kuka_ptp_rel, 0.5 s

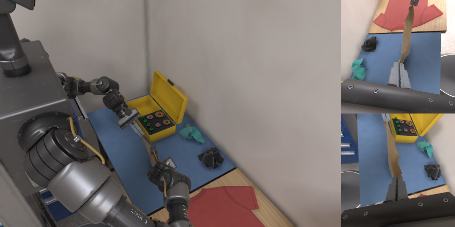R joints 35 46 -69 122 -35 -34 28, 415 -110 220, 34 60 -72, 92 -5 40, 2. L joints 19 35 -38 120 -60 -37 22, 426 110 220, 35 -58 -73, -91 -1 -42, 2. Torso joints 931. Base. Camera 88 -672 1072, 41 64 -65, 85 -52 3

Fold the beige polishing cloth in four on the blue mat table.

R: PTP_REL {A1 -2.72, A2 4.87, A3 3.59, A4 4.07, A5 5.67, A6 4.39, A7 1.60}
R: GRIP(5.8)
L: PTP_REL {A1 -1.83, A2 1.33, A3 3.08, A4 5.27, A5 2.35, A6 2.76, A7 7.21}
L: GRIP(0.0)
